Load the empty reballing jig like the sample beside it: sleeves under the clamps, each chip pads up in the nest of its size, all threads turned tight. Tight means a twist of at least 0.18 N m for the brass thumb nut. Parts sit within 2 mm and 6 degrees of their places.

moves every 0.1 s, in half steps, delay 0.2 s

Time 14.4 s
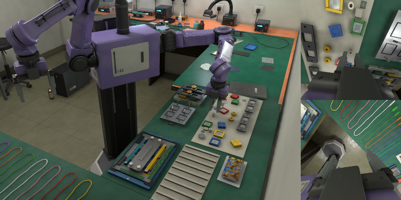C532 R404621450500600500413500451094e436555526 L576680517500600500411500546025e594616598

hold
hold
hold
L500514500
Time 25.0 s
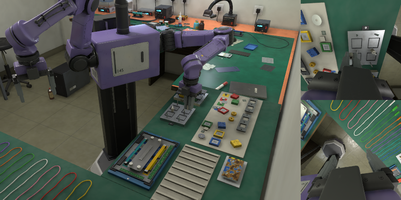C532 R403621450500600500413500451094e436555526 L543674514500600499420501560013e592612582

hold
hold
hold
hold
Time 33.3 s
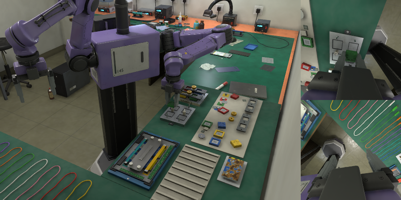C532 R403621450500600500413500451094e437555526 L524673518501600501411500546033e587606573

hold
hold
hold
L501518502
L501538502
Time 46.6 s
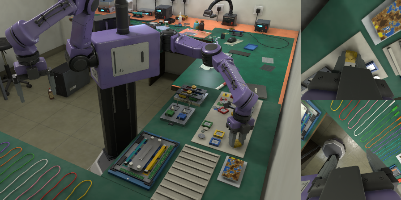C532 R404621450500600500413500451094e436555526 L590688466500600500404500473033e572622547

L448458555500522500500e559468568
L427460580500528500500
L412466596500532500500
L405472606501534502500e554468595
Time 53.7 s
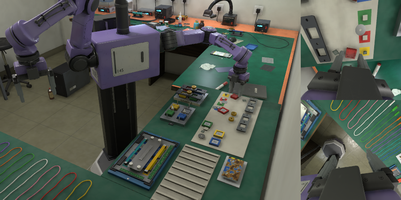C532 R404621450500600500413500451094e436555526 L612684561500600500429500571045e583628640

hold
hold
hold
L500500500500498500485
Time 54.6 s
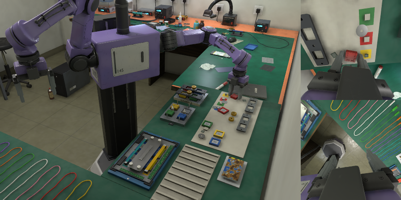C532 R404621450500600500413500451094e436555526 L612688561500600500429500570045e583629640

hold
L500500500500500500496
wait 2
L490480495
L476460487500496500500
L448446470500492500500
L420446457500490500500
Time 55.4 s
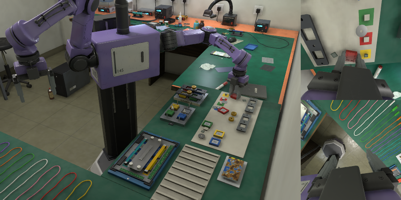C532 R404620450500600500413500451094e436555526 L611687561500600500429500570033e583629639

L399456446500488500500
L389466441500486500500
L385474438501486502500
L383478437501486502500
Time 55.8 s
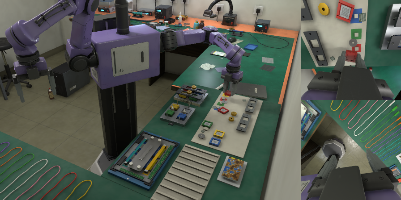C532 R404621450500600500413500451094e436555526 L599679554501600500425501566033e584627637

L381480437501486502500
L381480437500486500500
L381480437500486500500
L381480437499486503500e525462406
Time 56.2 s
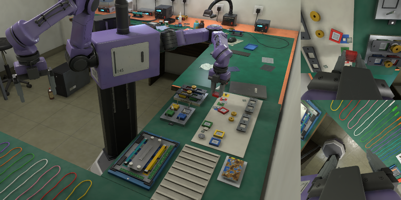C532 R404620450500600500413500451094e436555526 L581675544501600500420500560033e589623629

L383480437499486503500e519458395
L383482437499486503500e512458387
L385490438498486501500e506460385
L393498441498488501500
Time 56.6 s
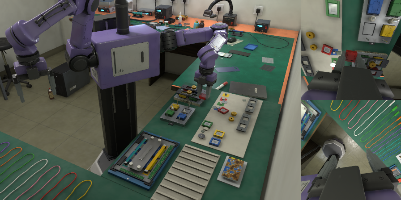C532 R404621450500600500413500451094e436555526 L562672534500600500415500553033e593616614

L415516455499490503500
L441528468499492503500
L468526482
hold
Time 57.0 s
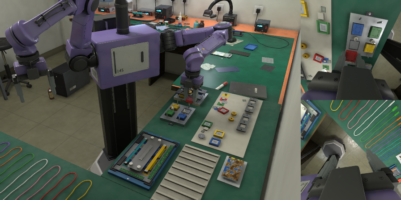C532 R403621450500600500413500451094e436555526 L546672525500600500412500547033e593610596

hold
hold
hold
L500520500
L500540500
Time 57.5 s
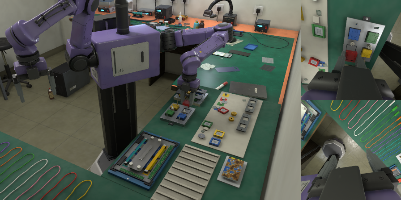C532 R404621450500600500413500451094e436555526 L544675524500600500411500546033e593610591

L501552502
L500550500
L500540500
L500528500
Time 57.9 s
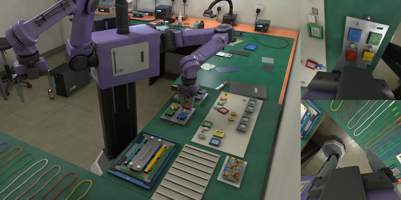C532 R404621450500600500413500451094e436555526 L544680524500600500411500546033e593611590

hold
L500506500
hold
hold
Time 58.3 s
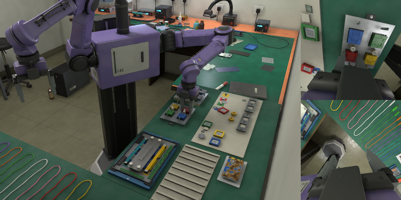C532 R404621450500600500413500451094e436555526 L544685524500600500411500546033e593613590

L500500500500500500510
L500500500500500500507
hold
hold
L500496500
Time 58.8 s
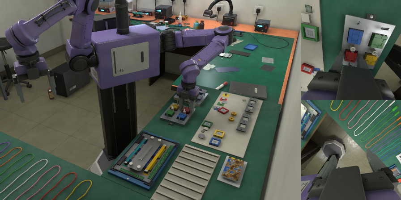C532 R404621450500600500413500451094e436555526 L544685524500600500411500546040e593613590

L500474500e500496504
L505448502500502500500e498486511
L528430511500514500500e501486538
L558432523500526500500e503492565
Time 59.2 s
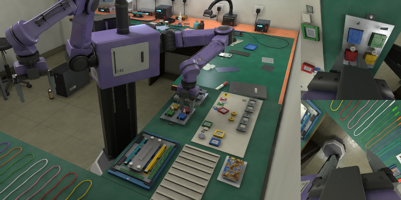C532 R404621450500600500413500451094e436555526 L544683524500600500411500546040e593613590

L587452534500538500500e505514590
L607476542502546499488
L617498546502550499500
L622508547502552499500
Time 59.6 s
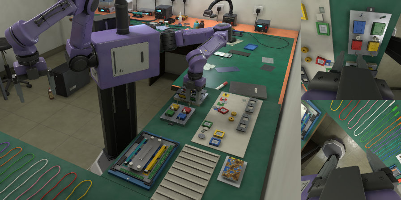C532 R403621450500600500413500451094e436555526 L552673527500600499418500558040e594612598

L622512547502552499500
L622514547499552498500
L622516549499550498500
L622516549499550498500
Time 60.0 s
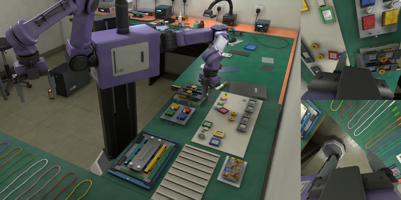C532 R404621450500600500413500451094e436555526 L571674534499600500438499578028e593617614

L622516549501550497500
L622514547501552497500
L620514547502552499500
L620514547500552500500
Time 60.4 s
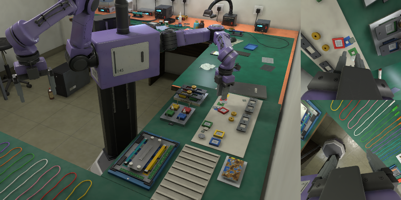C532 R404620450500600500413500451094e436555526 L591676542500600500462500592028e590621625

L619516546500550500500
L614518543499548498500
L597520539499542498500
L577520529499534498500
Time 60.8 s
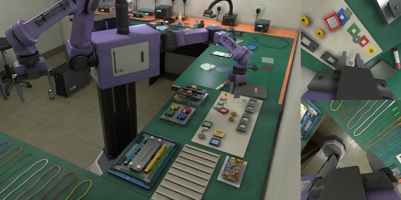C532 R404620450500600500413500451094e436555526 L610679549499600500489500599028e588623630

L547516519499522498500
L524508508501512497500
hold
hold
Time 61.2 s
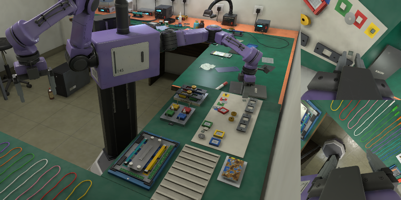C532 R404620450500600500413500451094e436555526 L622682554499600500507500600028e588624630

L500500500
hold
L498508501
L497524497
L497536497
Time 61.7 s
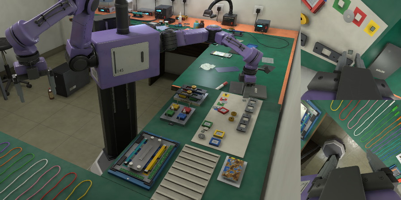C532 R404621450500600500413500451094e436555526 L622682554500600500508500600028e588624630

L497538497
L499530498
L499520498
hold
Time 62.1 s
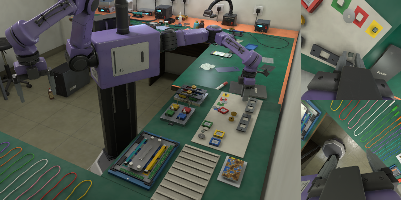C532 R404621450500600500413500451094e436555526 L622687553500600500508500600028e588624630

hold
hold
L500502500500500500485
hold
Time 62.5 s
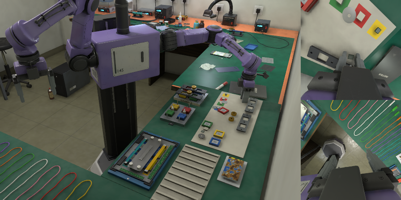C532 R404620450500600500413500451094e436555526 L622689553500600500508500600028e588624629

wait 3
L501502502500502500496
hold
hold
L501502502500500500500
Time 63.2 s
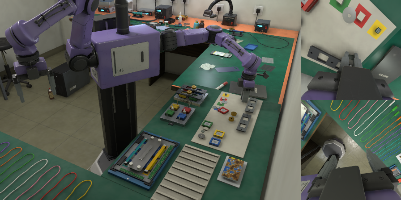C532 R403621450500600500413500451094e436555526 L622689553500600500508500600016e588624629

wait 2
L491480499500496500500
L476460494500492500500
L443450478500482500500
L411454467500470500500
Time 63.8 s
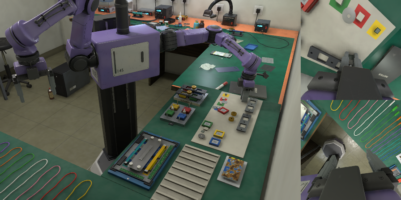C532 R404621450500600500413500451094e436555526 L621688553500600500507500600016e588624630

L386468457500462500500
L374478453501458502500
L369486452501456502500
L368488453501454502500
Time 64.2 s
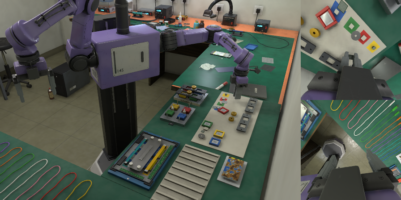C532 R404621450500600500413500451094e436555526 L608681548501600500492500600016e588624630

L368490453501454502500
L367490451501454502500e520484446
L367490451499456503500e520482437
L367490451498456501500e518480423
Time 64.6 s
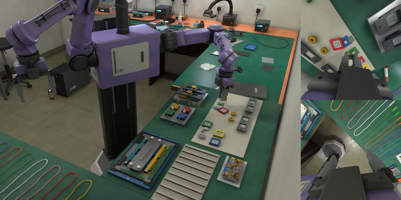C532 R404620450500600500413500451094e436555526 L587679541501600500467500595016e590622625

L367490451498456501500e517474413
L368490453500454500500e515472401
L368490453501454502500e507462391
L367490451499454503500e500462385
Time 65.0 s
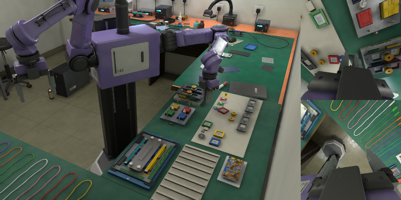C532 R404620450500600500413500451094e436555526 L566678533501600500446500584016e593618614

L367490451499456503500
L367490451498456501500
L372492453500456500500
L379494455500458500500e461460378
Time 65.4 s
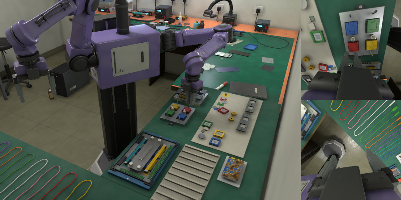C532 R404620450500600500413500451094e436555526 L545676525500600500427500568016e594612596

L399500463499464503500
L421504471499472503500
L453506481
hold
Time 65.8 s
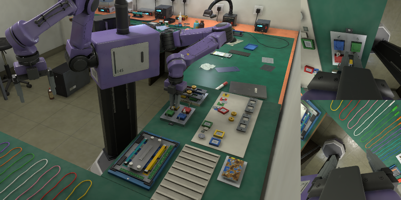C532 R403621450500600500413500451094e436555526 L527675519501600501414500551016e588605576

hold
L497500499
hold
hold
L500512500
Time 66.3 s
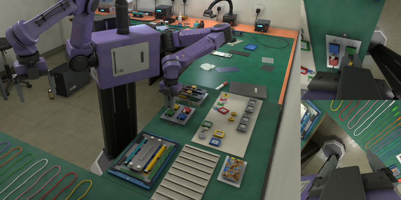C532 R404620450500600500413500451094e436555526 L522676517500600500411500546016e585604570

L500526500
L500534500
L500534500
L502526499
L500518500
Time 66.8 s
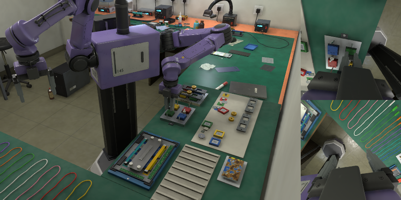C532 R404621450500600500413500451094e436555526 L522679517500600500411500546016e585605569

L500512500
hold
hold
hold
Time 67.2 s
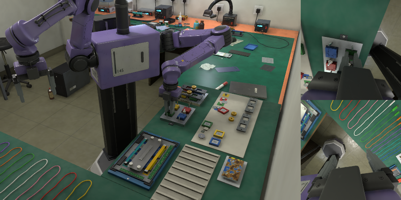C532 R404621450500600500413500451094e436555526 L522683517500600500411500546016e585607568

L500500500500500500510
L500500500500500500503
L500500500500500500486
hold
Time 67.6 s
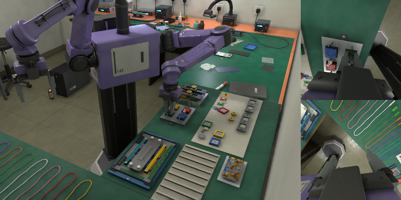C532 R404621450500600500413500451094e436555526 L522683517500600500411500546026e585607568

hold
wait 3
L506478498e503496508
L515456488500500500513e506488515
L539448467e507488519
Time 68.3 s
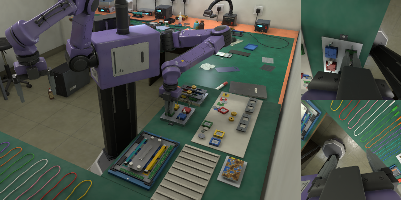C532 R404621450500600500413500451094e436555526 L522683517500600500411500546012e585607568

L565458444e506494515
L584480428e505508507
L595500418e504518499
L601514416e504528492
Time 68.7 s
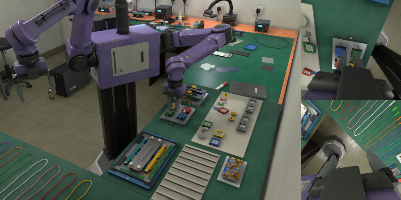C532 R403620450500600500413500451094e436555526 L529676511500600500411500546025e586605570

L600522414e498528482
L597524417e497530480
L592526421
L578526435
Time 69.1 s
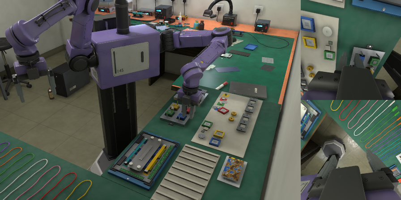C532 R404621450500600500413500451094e436555526 L544677498499600501411499546025e586609570

L560524450
L538518469
hold
hold
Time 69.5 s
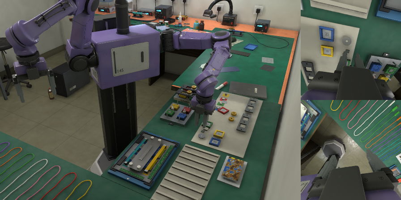C532 R404621450500600500413500451094e436555526 L556681488500600501411499546025e585612566

hold
hold
L502516499
L501532497
L501540497
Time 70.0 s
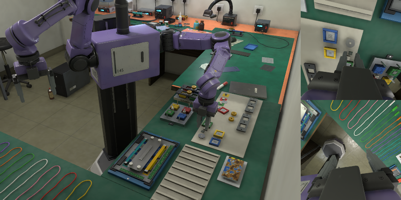C532 R404621450500600500413500451094e436555526 L558682487500600500411500546025e585613565

L501534497e502524499
L500524500e502520499
L500514500e500510500
Re500500500 Le500504500
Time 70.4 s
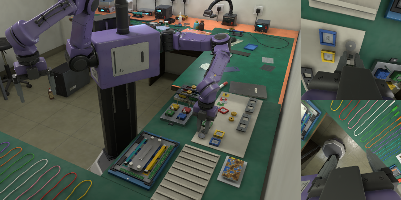C532 R404621450500600500413500451094e436555526 L558688486500600500411500546025e585615564

L500504500
hold
hold
hold
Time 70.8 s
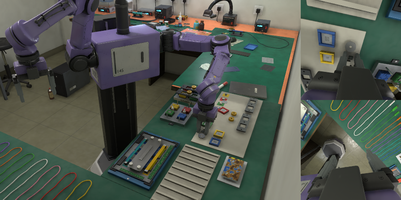C532 R403620450500600500413500451094e436555526 L558689486500600500411500546025e585617564

L500502500500500500485
hold
hold
hold
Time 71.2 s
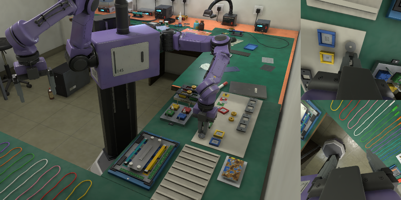C532 R403621450500600500413500451094e436555526 L558689486500600500411500546013e585617564

L500502500500500500496
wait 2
L496480506
L490460512
L471442530
L450440550
L432450570e513470536
L423462580
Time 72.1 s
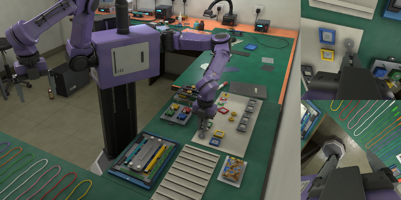C532 R404621450500600500413500451094e436555526 L557684488500600500411500546013e585614565

L422472582
L426478576
L435488567
L449494553e502492512
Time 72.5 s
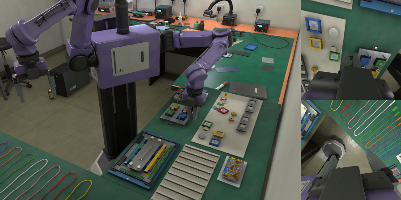C532 R404620450500600500413500451094e436555526 L546677499500600499411501546013e587609571

L468500533
hold
hold
hold
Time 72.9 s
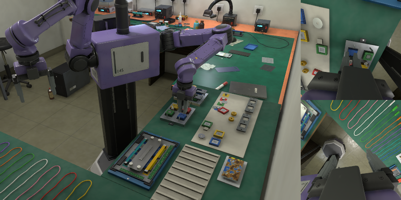C532 R403621450500600500413500451094e436555526 L537676508500600500411500546013e588607573

L498500501
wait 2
L500514500
L500526500
L501534502
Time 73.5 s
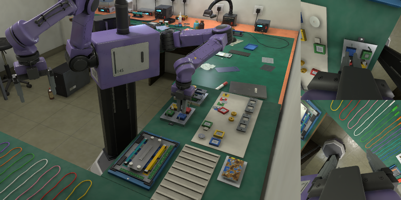C532 R404620450500600500413500451094e436555526 L536676509500600500411500546013e588607573

L501532502
L500526500
L500520500
hold
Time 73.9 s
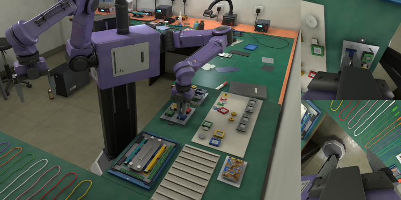C532 R404621450500600500413500451094e436555526 L536680509500600500411500546013e588609573

hold
hold
hold
L500500500500500500510
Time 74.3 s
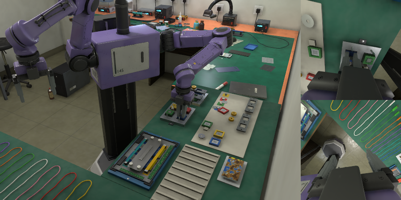C532 R404621450500600500413500451094e436555526 L536683509500600500411500546013e588610572

L500500500500500500503
L500500500500500500487
hold
hold
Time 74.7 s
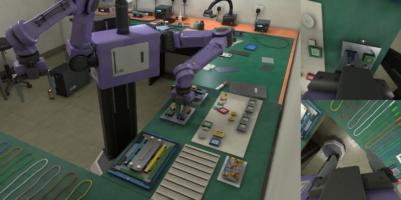C532 R404621450500600500413500451094e436555526 L536683509500600500411500546011e588610572

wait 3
L503474503
L512448510500500500512e507484525
L538438535
L570448562
L595470584
